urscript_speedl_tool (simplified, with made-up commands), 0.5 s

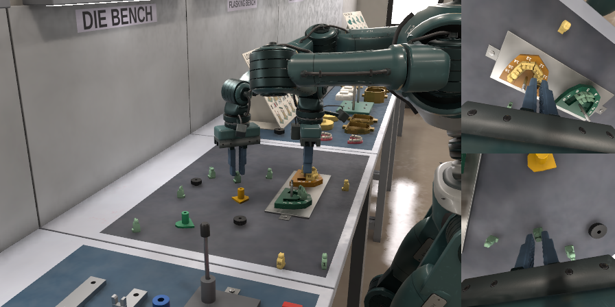R 14 461 1199, 0 100 0, -94 0 -33, 14. L 192 442 1164, -1 100 0, -7 0 -100, 6. Base. Camera 1355, 0 33 95, 100 1 0

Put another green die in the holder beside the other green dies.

right: speedl(in_tool([0.000, 0.000, 0.000, 0.00, 0.00, 0.00]), a=5)
right: rq_move(255)
left: speedl(in_tool([0.000, 0.000, 0.013, 0.00, 0.00, 0.00]), a=5)
left: rq_move(255)
set_base([0.000, 0.000, 0.000])
